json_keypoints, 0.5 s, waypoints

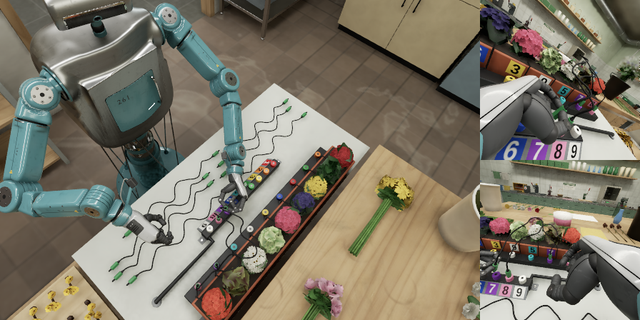R 564 -233 1028, 19 54 -82, 97 -25 6, 12, tips 18 28 106, 17 66 108, 6 44 74. L 625 -46 932, 9 -97 -22, -99 -10 3, 1, tips 19 -35 106, 19 -57 107, 7 -45 63. Base. Camera 875 -326 1945, -30 40 -87, 74 67 5
{"right": {"points": [541.0, -297.3, 1126.7, 548.4, -229.0, 1027.1, 579.0, -236.8, 1029.1], "thumb": [17.6, 28.1, 106.5], "index": [17.4, 65.9, 107.9], "middle": [6.3, 43.6, 74.1]}, "left": {"points": [614.4, 70.3, 958.8, 614.8, -47.2, 932.4, 636.0, -45.1, 931.7], "thumb": [19.0, -34.7, 106.0], "index": [19.5, -57.3, 107.3], "middle": [6.8, -45.0, 62.7]}, "base": [0.0, 0.0, 0.000]}

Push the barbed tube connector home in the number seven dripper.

{"right": {"points": [541.1, -297.5, 1126.7, 548.5, -228.9, 1027.2, 579.4, -236.9, 1029.2], "thumb": [17.4, 28.0, 106.1], "index": [17.4, 66.0, 108.0], "middle": [6.3, 43.7, 73.5]}, "left": {"points": [615.2, 68.8, 951.6, 615.4, -48.4, 923.9, 635.3, -46.8, 924.2], "thumb": [18.8, -48.8, 98.0], "index": [22.2, -42.5, 96.6], "middle": [6.8, -45.0, 62.6]}}
